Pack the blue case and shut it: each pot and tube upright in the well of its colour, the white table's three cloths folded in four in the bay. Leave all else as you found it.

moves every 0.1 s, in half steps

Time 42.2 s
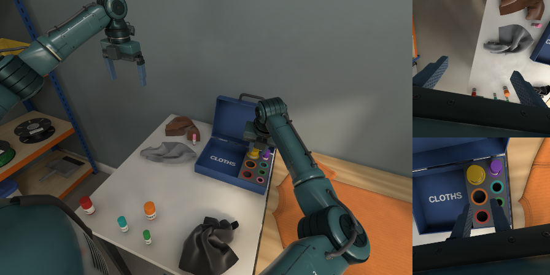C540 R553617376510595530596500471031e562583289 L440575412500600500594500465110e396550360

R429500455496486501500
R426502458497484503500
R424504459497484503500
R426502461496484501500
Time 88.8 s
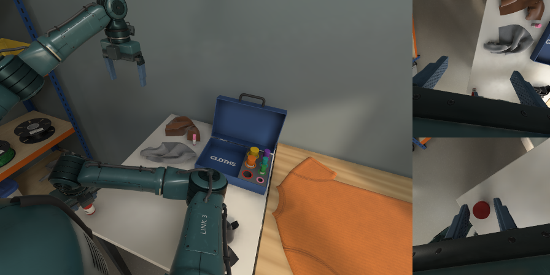C540 R419636336472593525567500575039e508592318 L440575412500600500594500465110e396550360

hold
R500500500500500500496
hold
R500500500500500500496
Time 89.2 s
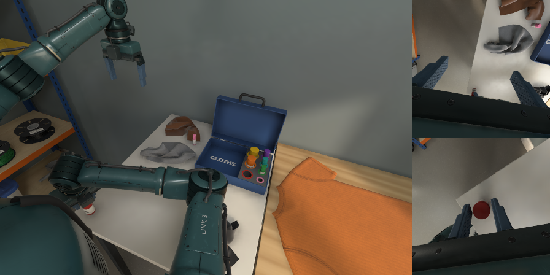C540 R419636336472593525567500575035e508592318 L440575412500600500594500465110e396550360

hold
R500500500500500500496
hold
R500500500500500500496
hold
R500500500500500500496
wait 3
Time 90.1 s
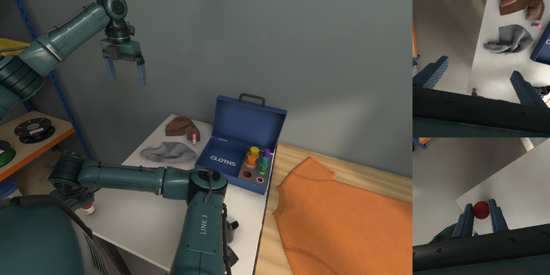C540 R419636336472593525567500575027e508592318 L440575412500600500594500465110e396550360

R502490499
R502478499
R500458500
R500442500
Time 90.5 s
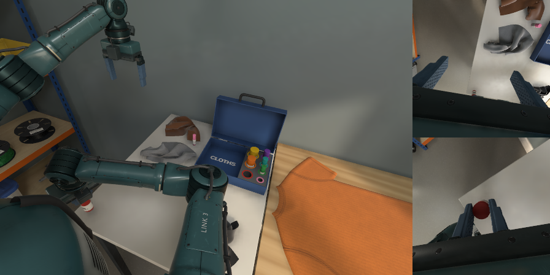C540 R419630336472593525566500575027e508590319 L440575412500600500594500465110e396550360

R510430502
R524428506500502500500
R548446514500512500500
R572472521500522500500e557482494
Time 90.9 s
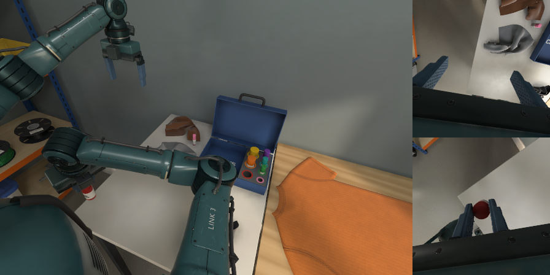C540 R425618337473593526569500572027e512584320 L440575412500600500594500465110e396550360

R584490523500526500500
R586498525500524500500
R586500525499524498500
R586500525499524498500
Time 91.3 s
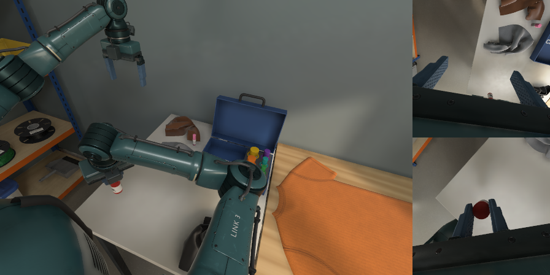C540 R445616343479593531583500556027e527583316 L440575412500600500594500465110e396550360

R587500524500524500500
R587502524500522500500
R589500525500524500500
R586500525500524500500
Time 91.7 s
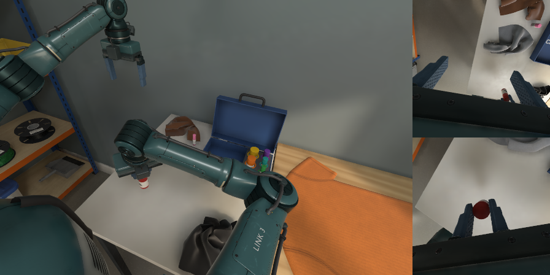C540 R462616348484593534590500543027e540584309 L440575412500600500594500465110e396550360

R587502524500524500500
R587500524500524500500
R587500524499524498500
R587500524499522498500
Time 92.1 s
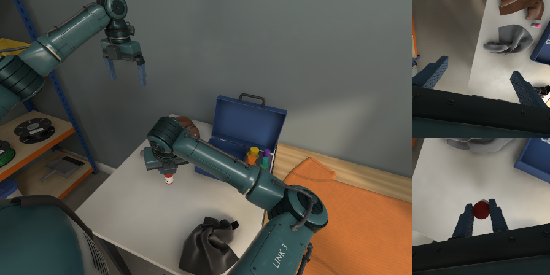C540 R481616353490593536596500526027e551584301 L440575412500600500594500465110e396550360

R587500524500522500500e539492462
R586500522500524500500e537488464
R586500522502524499500
R586500525502524499500
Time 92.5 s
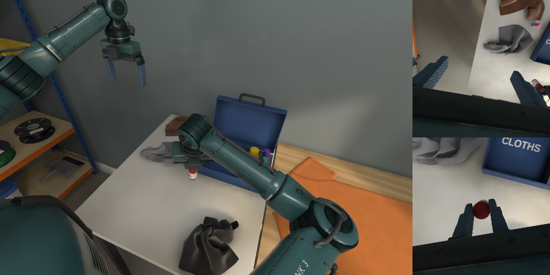C540 R502616358497593538600500507027e559583293 L440575413500600500594500465110e396550360

R587500524500524500500
R586500522500524500500
R586500522500524500500
R587500524500524500500
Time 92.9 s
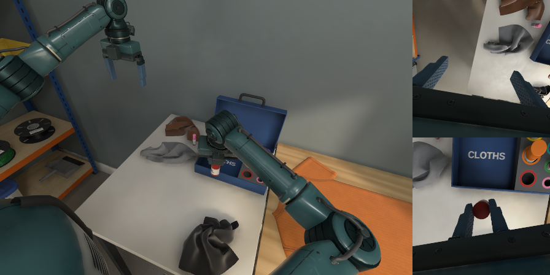C540 R521616363504593537599500489027e564582287 L440575412500600500594500465110e396550360

R587500524500522500500
R586500522500522500500
R586500522502524499500
R585502521502524499500
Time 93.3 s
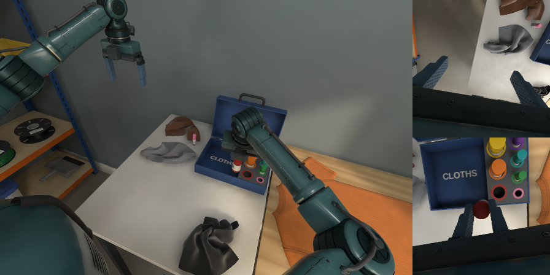C540 R539617368510593536596500472027e566582283 L440575412500600500594500465110e396550360

R575508518500520500500e505492493
R558514514500516500500
R532518510
R510520502
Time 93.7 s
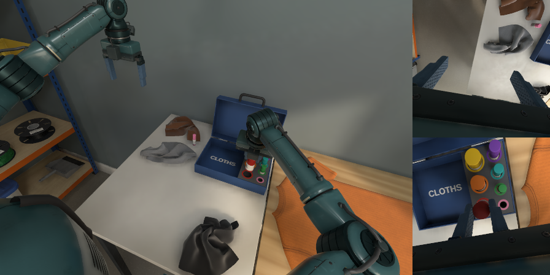C540 R550620371513593535593500463027e567581282 L440575412500600500594500465110e396550360

R500512500
hold
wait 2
R497504500
R497508500499500498500
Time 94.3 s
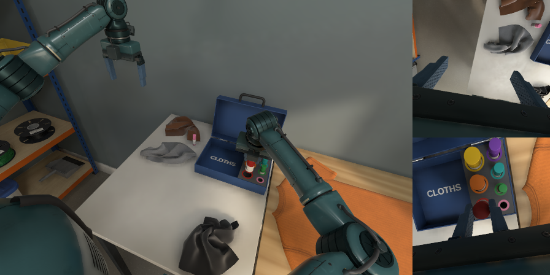C540 R550621370513593535593500464027e567582282 L440575412500600500594500465110e396550360

R497510497
R497510497
R499510498
R499510498
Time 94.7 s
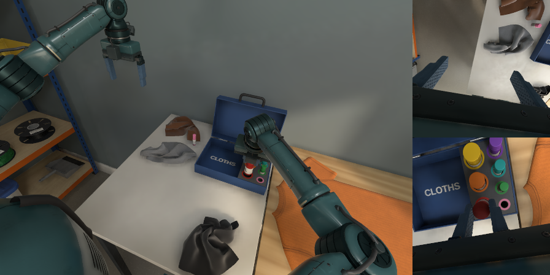C540 R549623370514593535593500464027e567583282 L440575412500600500594500465110e396550360

R499512498
R500512500
R500512500
R500510500
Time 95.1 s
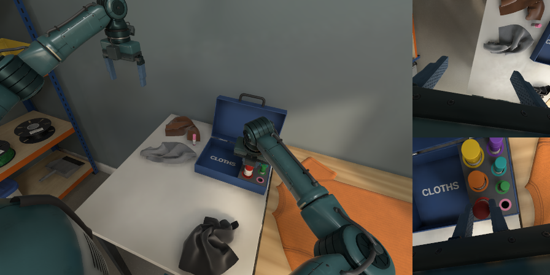C540 R549625370514593535593500464027e566584281 L440575412500600500594500465110e396550360

R500510500
R500510500
R500510500
R500510500
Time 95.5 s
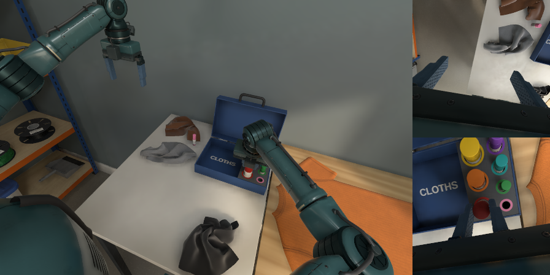C540 R549628370514593535593500464027e566585281 L440575412500600500594500465110e396550360

R500512500
R500512500
R500510500
R500510500
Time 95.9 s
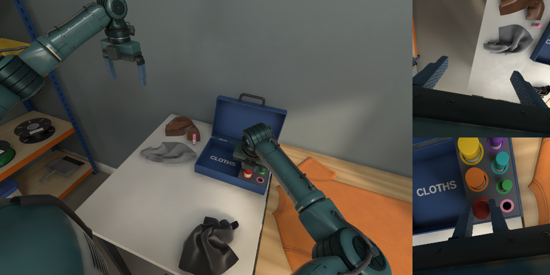C540 R549630370514593535593500464027e566586281 L440575412500600500594500465110e396550360

R500510500
R500510500
R500510500
R500510500
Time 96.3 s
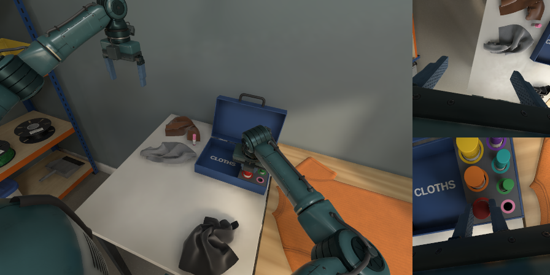C540 R549632370514593535593500464027e566587281 L440575412500600500594500465110e396550360

R500500500
hold
hold
hold
hold
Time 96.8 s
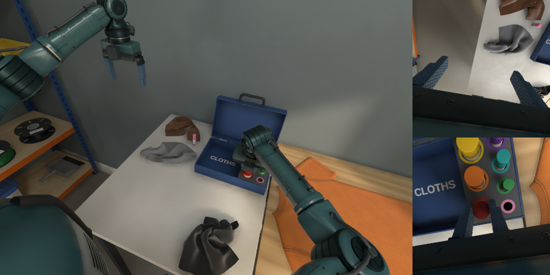C540 R549632370514593535593500464027e566587281 L440575412500600500594500465110e396550360

hold
R500500500500500500515
R500500500500500500509
hold
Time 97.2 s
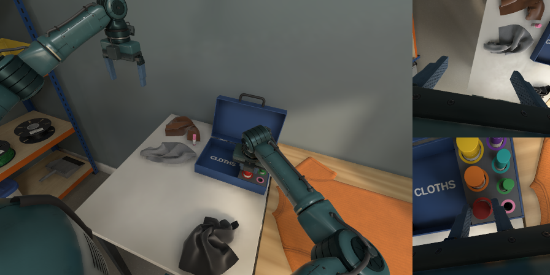C540 R549632370514593535593500464036e566587281 L440575412500600500594500465110e396550360

hold
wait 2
R500492500
R500480500
R498462501
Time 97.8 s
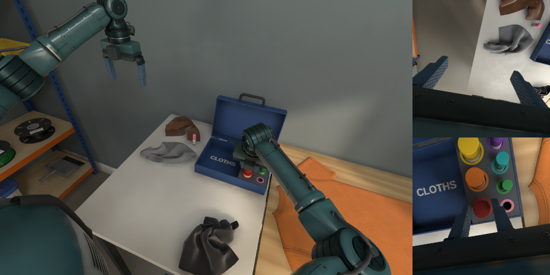C540 R549629370514593535593499464036e566586281 L440575412500600500594500465110e396550360

R494448502
R472450513502496499500
R451460525504494499500
R436478535504490499500
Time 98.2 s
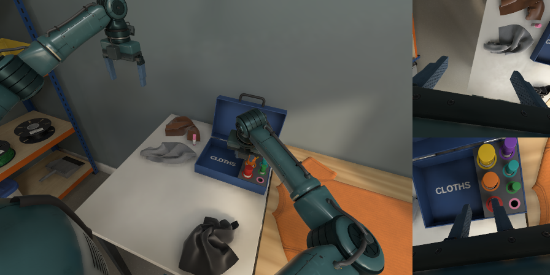C540 R542620374513592537594500467036e564583285 L440575412500600500594500465110e396550360

R430492538506490498500
R427498537506490498500
R428498539507490499500e468498540
R429498546507488499500e463494544
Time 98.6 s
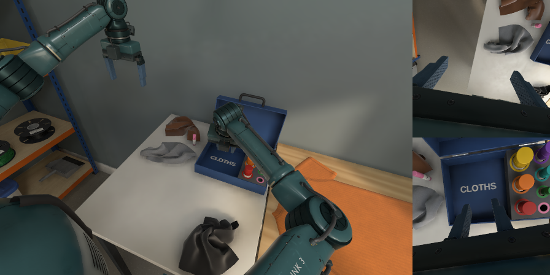C540 R526619382511590542597500474036e558583294 L440575412500600500594500465110e396550360

R433500551507488499500
R437500555507488499500
R441500557507488499500
R447500562506488498500
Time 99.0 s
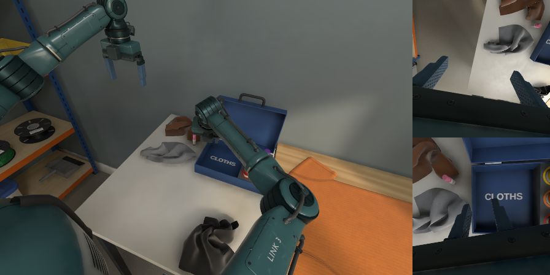C540 R514619393508588546598500482036e548583304 L440575412500600500594500465110e396550360

R451500567504488499500
R455500568506488501500
R458500571506488501500
R461500572506488501500
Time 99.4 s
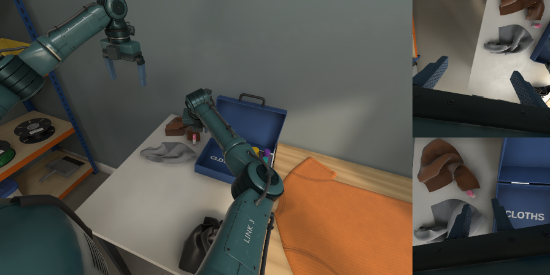C540 R503619410504586550600500492036e534581313 L440575412500600500594500465110e396550360

R462504570506490501500
R471520553504492499500
R483536533
R494536515503498500500
